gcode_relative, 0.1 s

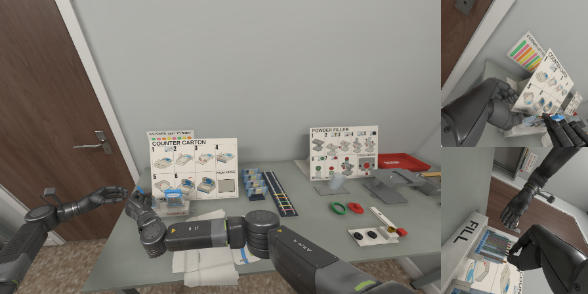R 532 211 950, 97 -11 -21, 14 98 13, 0, tips 15 36 125, 17 52 126, 6 43 69, -10 41 61, -21 40 55. L 566 317 931, -7 -98 -18, -99 5 14, 30, tips 15 -24 125, 21 -69 126, 4 -69 125, -12 -70 122, -27 -72 109. Base. Camera 90 -13 1438, 83 -15 -54, -18 -98 1

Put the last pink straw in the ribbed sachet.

T1 M100 (thumb) -0.1 -2.0 -0.7
T1 M100 (index) -0.5 2.1 0.5
T2 G91 G1 X0.0 Y0.0 Z0.0 A0.0 B0.0 C0.0 S29.4
